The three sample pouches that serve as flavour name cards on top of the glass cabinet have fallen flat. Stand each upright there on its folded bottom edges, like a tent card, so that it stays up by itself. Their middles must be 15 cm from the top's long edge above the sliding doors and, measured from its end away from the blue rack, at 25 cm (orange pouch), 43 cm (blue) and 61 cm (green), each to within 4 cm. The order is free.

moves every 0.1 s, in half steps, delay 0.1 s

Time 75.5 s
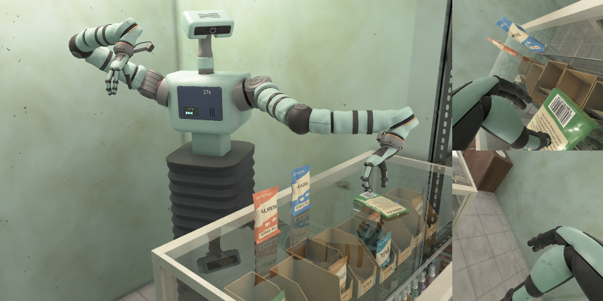C518 R414551585500600500464500407080t513490603i518589604m503590605e363519653 L604618521505598483589503546050t513492605i518429605m503429605e556576561

hold
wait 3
L496496502
hold
L496494502
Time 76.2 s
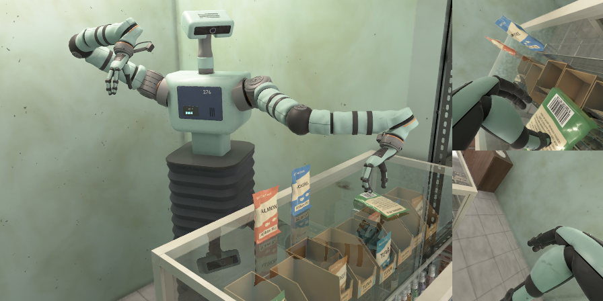C518 R414551585500600500464500407080t513490603i518589604m503590605e363519653 L603618521505598483589503546050t513492605i518429605m503429605e556576561

hold
hold
hold
Le501490498
Le498472496
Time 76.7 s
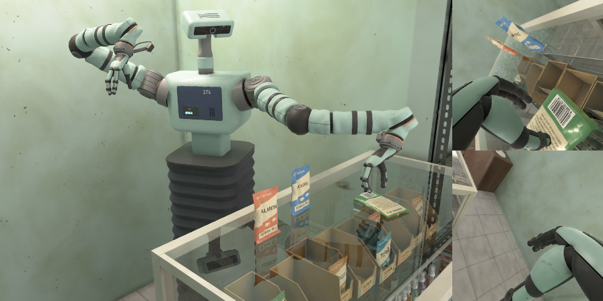C518 R414551585500600500464500407080t513490603i518589604m503590605e363519653 L603618521505598483589503546050t513492605i518429605m503429605e556575561

Le498464496
Le501470498
Le506468499
hold
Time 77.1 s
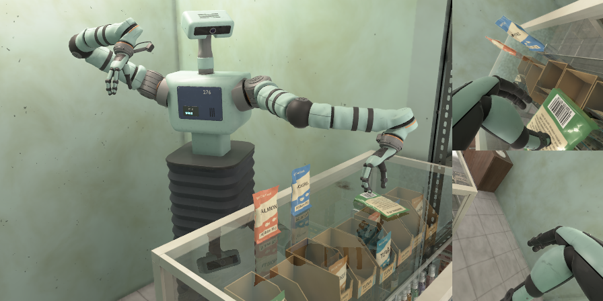C518 R414551585500600500464500407080t513490603i518589604m503590605e363519653 L603618521505598483589503546050t513492605i518429605m503429605e556567560

Le503488499
hold
hold
hold
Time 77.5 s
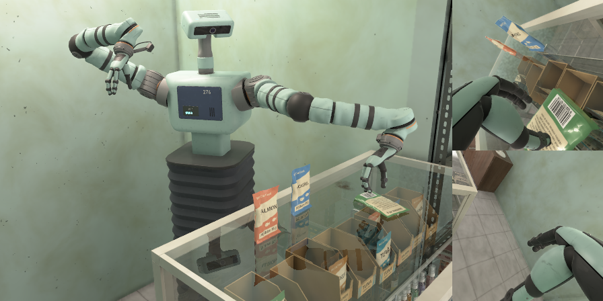C518 R414551585500600500464500407080t513490603i518589604m503590605e363519653 L603618521505598483589503546050t513492605i518429605m503429605e556566560

L502514497
L505534492
L506538494500498500500
L503532499
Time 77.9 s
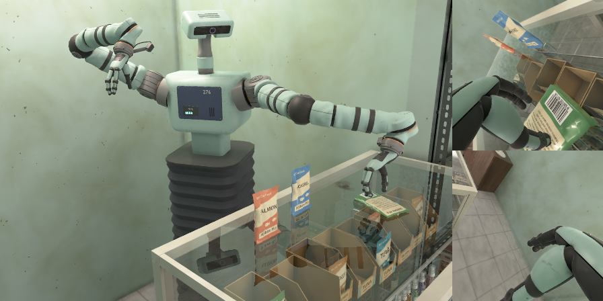C518 R414551585500600500464500407080t513490603i518589604m503590605e363519653 L604623520505599484588503546050t513492605i518429605m503429605e558571561

L492516509506498502500
L480502520516500505500
L471498531522500510500
L467498536525500513500
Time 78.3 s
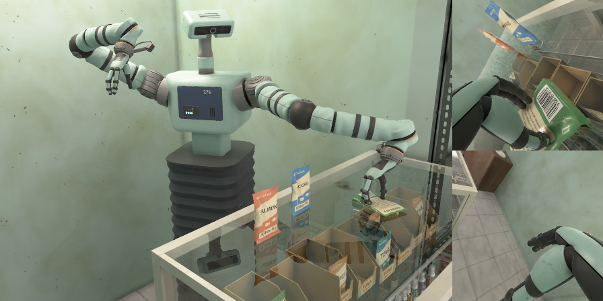C518 R414551585500600500464500407080t513490603i518589604m503590605e363519653 L602627522502600491588502547049t512492605i517430605m503429605e557571561

L467496536524502515500
L470496536522502514500
L476498530519500512500
L482496521514500511500t501504500i501496500m501497500
